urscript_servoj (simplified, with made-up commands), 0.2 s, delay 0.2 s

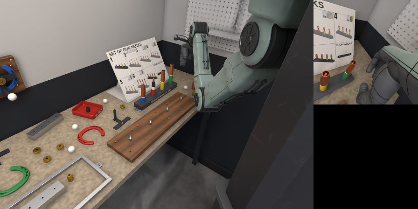R joints 2 33 100 0 -95 11, 744 5 199, 4 12 -99, 98 -19 2, 18, tips 22 30 129, 23 82 130, 8 52 89, -14 49 79. Torso joints 680. Base. Camera -289 299 644, 81 -13 -57, -12 -99 5
servoj([0.0354, 0.5832, 1.7439, 0.0075, -1.6526, 0.1978])
rq_move(214)
set_thumb([0.022, 0.030, 0.129])
set_index([0.023, 0.082, 0.130])
set_middle([0.008, 0.052, 0.089])
set_ring([-0.014, 0.049, 0.079])
set_torso([0.680])
set_base([0.000, 0.000, 0.0000])

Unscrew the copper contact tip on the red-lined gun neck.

servoj([-0.1653, 0.5509, 1.8381, -0.1322, -1.7431, 0.2644])
set_index([0.022, 0.083, 0.130])
